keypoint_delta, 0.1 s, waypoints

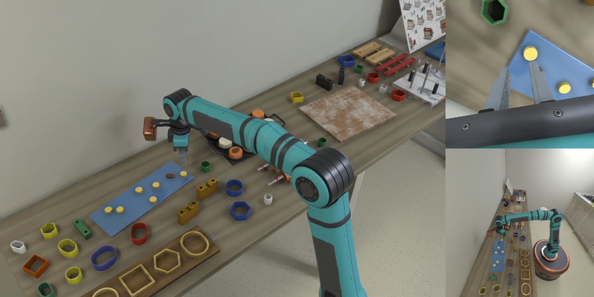R -133 1100 1175, 0 100 0, -1 0 -100, 26. Camera 1181, 0 67 74, 100 0 0

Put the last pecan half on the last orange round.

R463516479498500500498499500
